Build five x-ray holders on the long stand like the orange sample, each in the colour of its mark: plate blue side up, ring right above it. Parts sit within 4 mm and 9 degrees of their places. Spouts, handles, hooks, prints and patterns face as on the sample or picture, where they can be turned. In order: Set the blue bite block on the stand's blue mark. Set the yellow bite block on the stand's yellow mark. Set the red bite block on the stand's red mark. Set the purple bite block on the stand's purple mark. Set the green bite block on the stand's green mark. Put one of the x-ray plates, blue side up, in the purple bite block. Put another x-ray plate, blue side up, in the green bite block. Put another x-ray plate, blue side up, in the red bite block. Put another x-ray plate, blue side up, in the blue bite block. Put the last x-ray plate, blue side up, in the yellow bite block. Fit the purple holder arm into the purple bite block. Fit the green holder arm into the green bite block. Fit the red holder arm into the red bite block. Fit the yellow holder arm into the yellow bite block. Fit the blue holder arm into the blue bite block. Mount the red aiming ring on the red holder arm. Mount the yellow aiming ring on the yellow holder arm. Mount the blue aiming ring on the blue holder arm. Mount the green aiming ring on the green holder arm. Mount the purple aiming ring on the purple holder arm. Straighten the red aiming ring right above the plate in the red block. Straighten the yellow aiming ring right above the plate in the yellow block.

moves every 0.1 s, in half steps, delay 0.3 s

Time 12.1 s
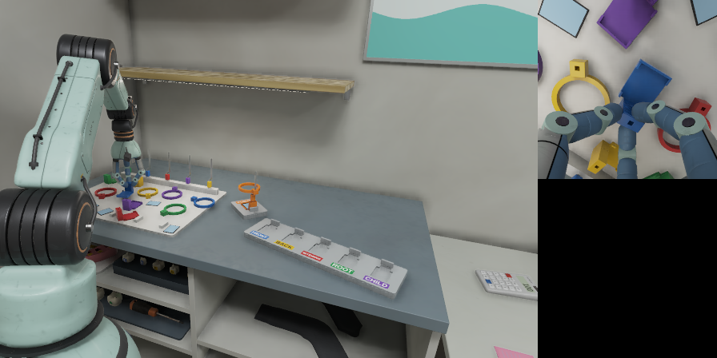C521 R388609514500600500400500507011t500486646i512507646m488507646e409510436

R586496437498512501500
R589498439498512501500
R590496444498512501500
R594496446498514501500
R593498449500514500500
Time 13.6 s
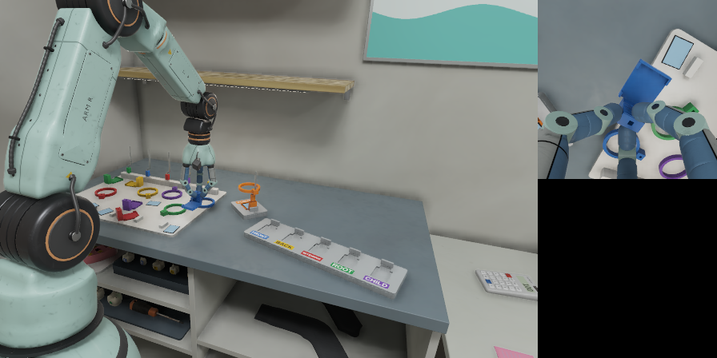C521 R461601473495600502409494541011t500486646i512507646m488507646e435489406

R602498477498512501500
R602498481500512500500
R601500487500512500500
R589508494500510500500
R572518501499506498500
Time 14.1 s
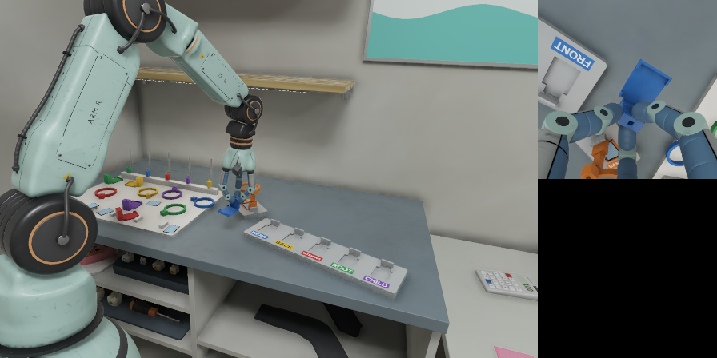C521 R489600466493600502414493551011t500486646i512507646m488507646e447493408

R545526504499504498500
R522528505
R508518502
hold
hold
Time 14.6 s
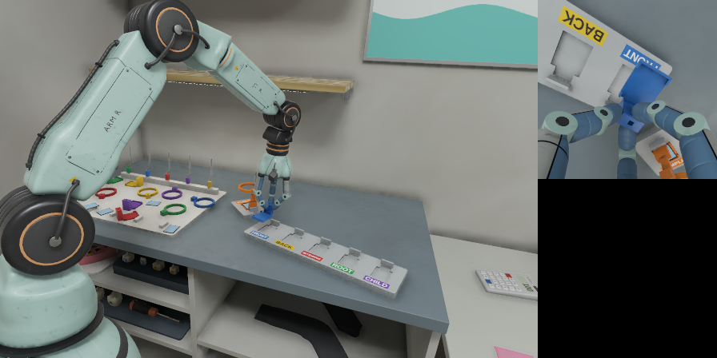C521 R509604465493600503418493557011t500486646i512507646m488507646e457501412

hold
R506512513
R511524524498498501500
R508530519
R503528508
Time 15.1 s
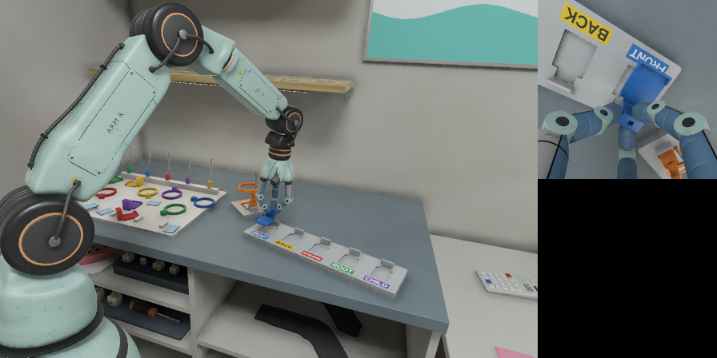C521 R509606465493600503418493557011t500486646i512507646m488507646e458502413

R500516500
hold
Ri488495493m512495493
hold
hold
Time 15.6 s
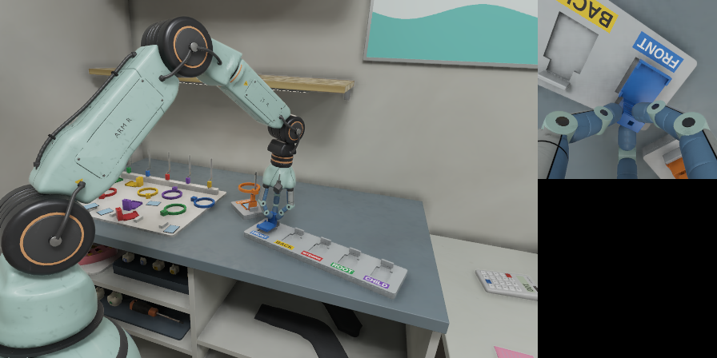C521 R511612468493600502418493556011t500486646i512507646m488507646e461505416

R502504503
R503508505498500501500
R502510503
R503508501
R504504499
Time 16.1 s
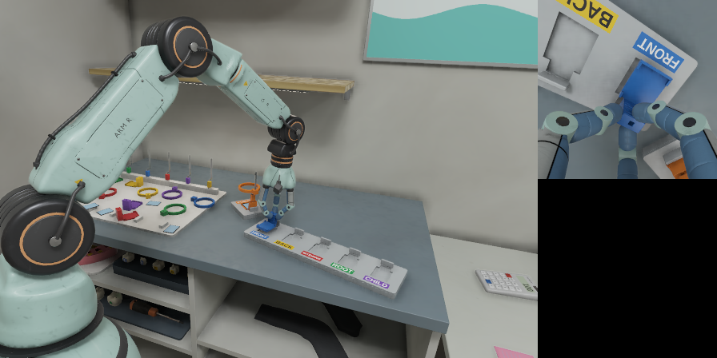C521 R511613469493600502418493556011t500486646i512507646m488507646e461506417

R505502497
R503502498499500498500
R502504499498500497500
R496504501497500492500
R492504503495500489500
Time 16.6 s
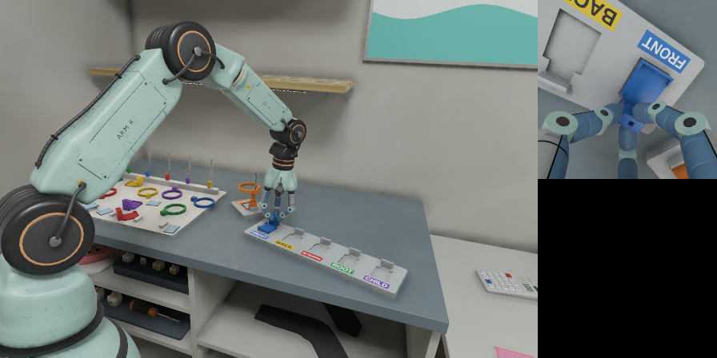C521 R512614469492600501418493556011t500486646i512507646m488507646e462507417

R495502503496500491500
R498502501
hold
hold
Rt500505498i491496496m509496496
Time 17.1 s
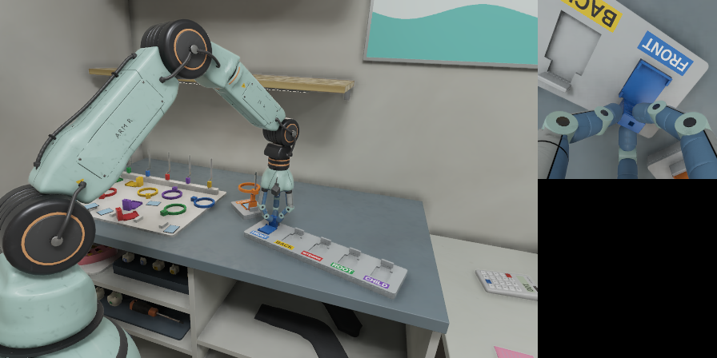C521 R511615469499600498417501557011t500487646i512507646m488507646e460506418

Rt500502499i497499499m503499499
R500500500t500499500i501501500m499501500
Rt500497500i503502500m497502500
Rt500495500i504502500m496502500
Rt500493500i505503500m494503500
Rm496502500
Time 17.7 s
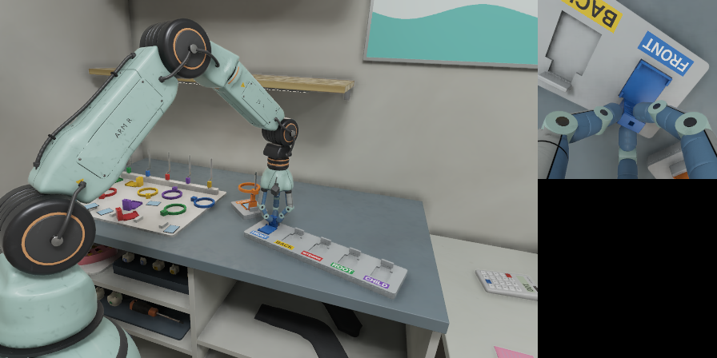C521 R511615469499600498417501556014t500485646i514508647m487508646e460506418

hold
hold
hold
R500498500
hold
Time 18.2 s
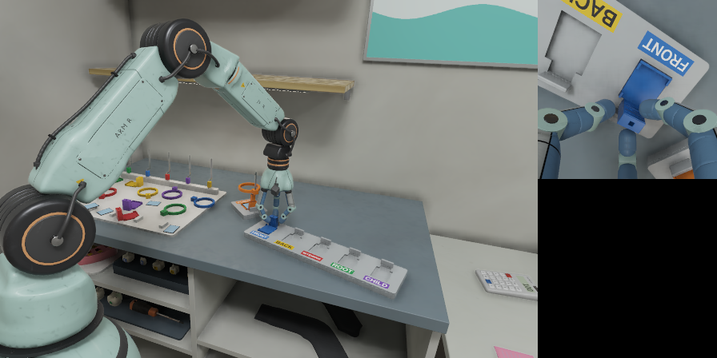C521 R511615469499600498417501556027t500478646i519511647m482511646e460506418

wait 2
R494478499
R484456498500502500500
R456454491500508500500
R425460484500514500500
R404476488500520500500
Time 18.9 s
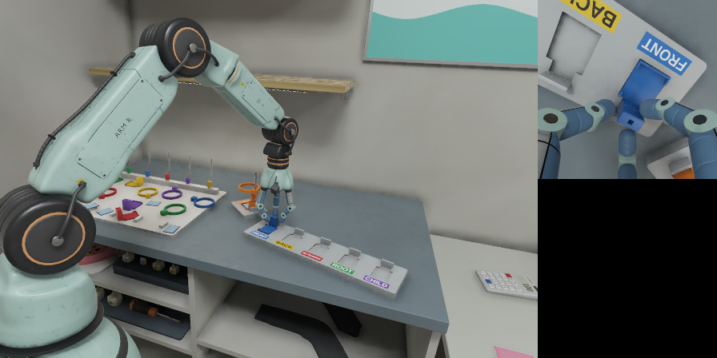C521 R510611469499600498418501557027t500478646i519511647m481511646e458503416

R394490498500526500500
R393498508500526500500
R394500517500526500500
R397500524498526501500
R397498529501526502500
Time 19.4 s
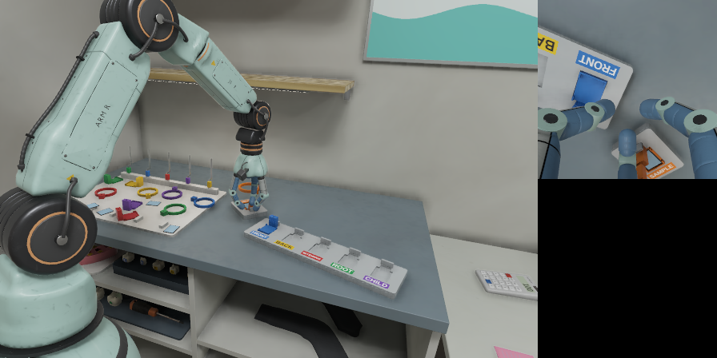C521 R487604467500600499429501571027t500478646i519511647m481511646e443493409

R398498533501526502500
R399498535500526500500
R399500539500528500500
R404500543501526502500
R403500549501526502500
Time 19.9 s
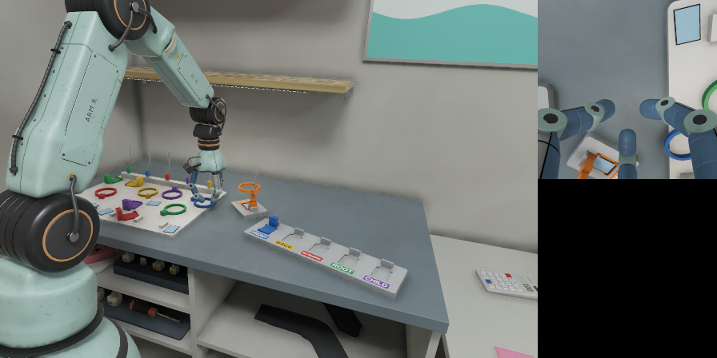C521 R461604473500600499447501585027t500478646i519511647m481511646e434490409

R405500552501526502500
R407500558501528502500
R411500561500528500500
R414498563502526499500
R415498567503526501500
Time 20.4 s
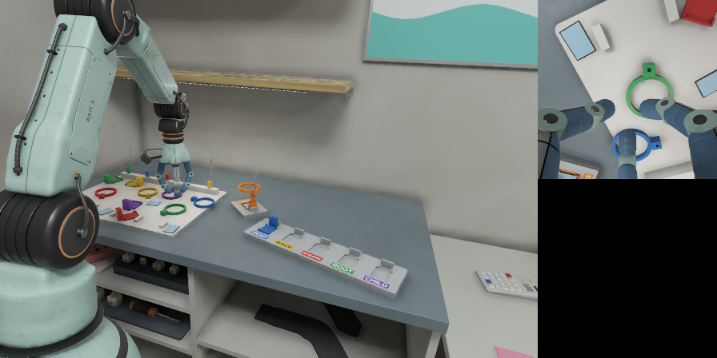C521 R431604487500600499472501596027t500478646i519511647m481511646e425494417

R419500570503526501500
R419500574503528501500
R425500575501526502500
R428500580501526502500
R435502587503526501500
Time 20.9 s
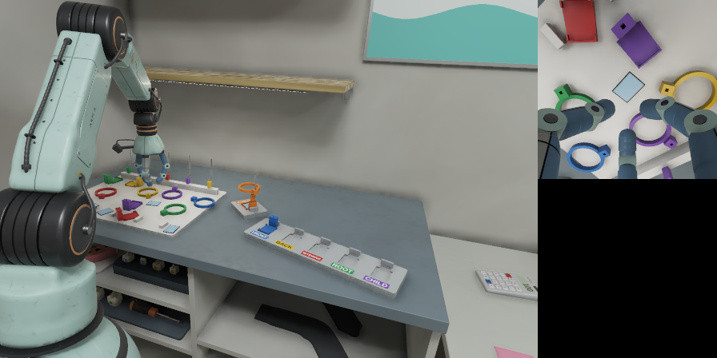C521 R409603503501600499495501600027t500478646i519511647m481511646e418501427

R447502587503524501500
R460510581502520499500
R471518569502514499500
R485526546503508501500
R494530523
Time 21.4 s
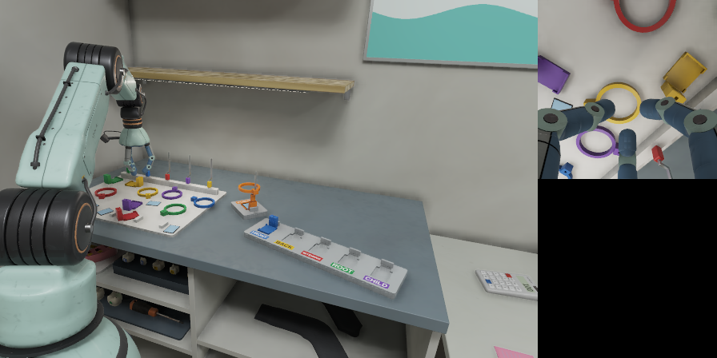C521 R389603528500600499522501598027t500478646i519511647m481511646e406526447

R499518510
R501506504
hold
R500500500
R500502500
